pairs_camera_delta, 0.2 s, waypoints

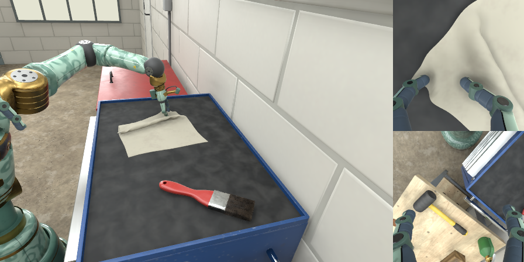R -254 12 280, -5 85 52, 49 -44 75, 83, tips 0 -50 96, 0 49 97. L -107 -61 886, 18 84 51, -5 52 -85, 30, tips 0 7 95, 0 -34 96. Camera 425, 4 -85 -52

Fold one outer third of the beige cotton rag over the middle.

R: position x=+0 y=+0 z=+0 rotation rx=-0.1 ry=+0.0 rz=+0.0 | L: position x=+0 y=+5 z=+2 rotation rx=-0.4 ry=-0.1 rz=+0.4 grip=-4 thumb thumb_x=+0 thumb_y=-2 thumb_z=+1 index index_x=+0 index_y=+2 index_z=+1
